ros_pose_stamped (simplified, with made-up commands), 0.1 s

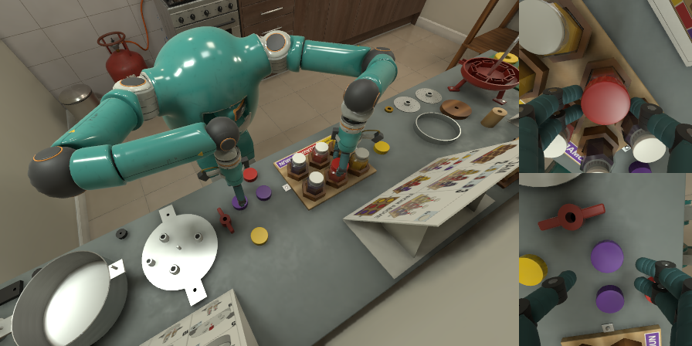R 415 -97 880, 0 -1 -100, -99 14 0, 61, tips 0 -40 145, 12 39 146, -12 38 147. L 496 208 892, 4 -1 -100, 74 -67 3, 47, tips 0 33 145, 12 -31 146, -12 -31 146. Base. Camera 767 -181 1464, -53 24 -82, 49 87 -6
right_pose: {position: {x: 0.4146, y: -0.0972, z: 0.8797}, orientation: {x: 0.656, y: -0.755, z: 0.002, w: 0.002}}
right_gripper: {position: 0.0612}
right_thumb: {thumb_x: 0.0000, thumb_y: -0.0396, thumb_z: 0.1453}
right_index: {index_x: 0.0115, index_y: 0.0389, index_z: 0.1462}
right_middle: {middle_x: -0.0115, middle_y: 0.0385, middle_z: 0.1468}
left_pose: {position: {x: 0.4962, y: 0.2084, z: 0.8924}, orientation: {x: 0.913, y: 0.408, z: 0.015, w: 0.011}}
left_gripper: {position: 0.0468}
left_thumb: {thumb_x: 0.0000, thumb_y: 0.0328, thumb_z: 0.1452}
left_index: {index_x: 0.0115, index_y: -0.0313, index_z: 0.1459}
left_middle: {middle_x: -0.0115, middle_y: -0.0309, middle_z: 0.1463}
base: {forward: 0.0000, left: 0.0000, turn_left: 0.000}

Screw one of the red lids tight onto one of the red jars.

right_pose: {position: {x: 0.4145, y: -0.0971, z: 0.8798}, orientation: {x: 0.656, y: -0.755, z: 0.002, w: 0.002}}
right_gripper: {position: 0.0617}
right_thumb: {thumb_x: 0.0000, thumb_y: -0.0395, thumb_z: 0.1452}
right_index: {index_x: 0.0115, index_y: 0.0393, index_z: 0.1462}
right_middle: {middle_x: -0.0115, middle_y: 0.0394, middle_z: 0.1465}
left_pose: {position: {x: 0.4965, y: 0.2080, z: 0.8929}, orientation: {x: 0.830, y: 0.558, z: 0.015, w: 0.014}}
left_gripper: {position: 0.0567}
left_thumb: {thumb_x: 0.0000, thumb_y: 0.0383, thumb_z: 0.1452}
left_index: {index_x: 0.0115, index_y: -0.0360, index_z: 0.1459}
left_middle: {middle_x: -0.0115, middle_y: -0.0365, middle_z: 0.1463}
